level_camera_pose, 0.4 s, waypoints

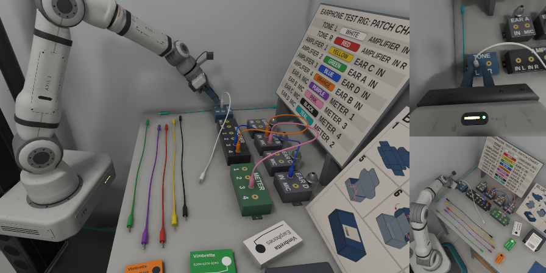R 37 402 925, 62 78 4, 8 -1 -100, 20. Camera 1281, -1 53 85, 100 1 0
R509601481562578504508499400020

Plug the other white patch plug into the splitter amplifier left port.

R503584458534594492478500402020
